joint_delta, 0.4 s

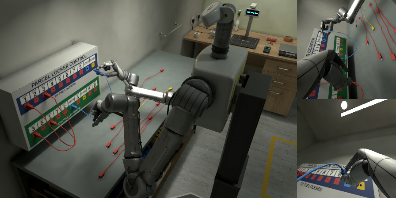R joints 23 9 -15 79 -23 40 51, 703 -57 334, 64 76 0, 1 0 100, 3, tips 16 37 134, 17 64 135, 7 48 68, -11 46 60. L joints 12 27 -20 143 17 -93 -23, 525 228 240, 46 32 -83, -57 82 0, 10, tips 16 -32 134, 16 -70 135, 7 -47 80, -11 -44 71. Torso joints 873. Base. Camera -124 987 1028, 36 -75 -56, -89 -46 3

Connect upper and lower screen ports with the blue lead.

R534489504451517517488497t499509498i502492498m500500501r500500500 L496501508499474485520499t500500499i500500500m500500500r500501499 B500500500
